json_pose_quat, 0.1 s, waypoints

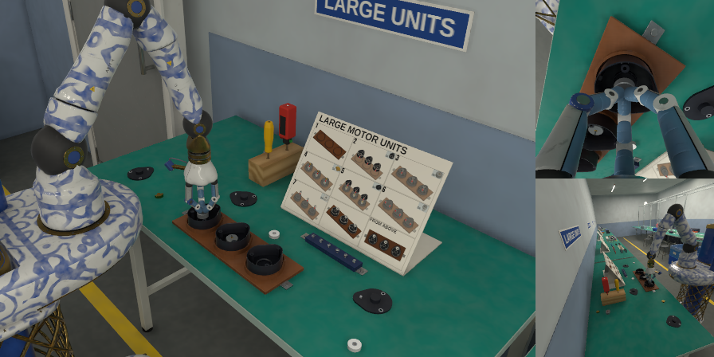R 395 -33 63, -1 0 -100, 100 -2 -1, 0, tips 0 -9 146, 6 4 146, -7 3 146. Base. Camera -301 -1019 871, 59 62 -51, 73 -69 1
{"arm": {"position": [0.395, -0.033, 0.063], "rotation": [0.004, -0.713, -0.701, 0.002], "gripper": 0.000, "thumb": [0.000, -0.009, 0.146], "index": [0.006, 0.004, 0.146], "middle": [-0.007, 0.003, 0.146]}, "base": [0.000, 0.000, 0.000]}

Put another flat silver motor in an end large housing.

{"arm": {"position": [0.395, -0.033, 0.059], "rotation": [0.002, -0.713, -0.702, 0.000], "thumb": [0.000, -0.005, 0.144], "index": [0.004, 0.002, 0.145], "middle": [-0.004, 0.001, 0.145]}}
